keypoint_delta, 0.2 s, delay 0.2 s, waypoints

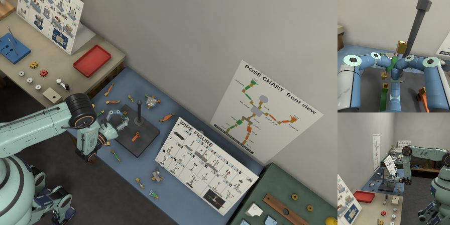R -79 1403 667, 65 2 76, 72 31 -62, 7, tips 0 -15 131, 7 7 130, -6 8 130. Base. Camera 2192, 8 89 44, 100 -9 0

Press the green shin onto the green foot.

R502509492505500496495496504t500508496i494493494m506493494 B500500500
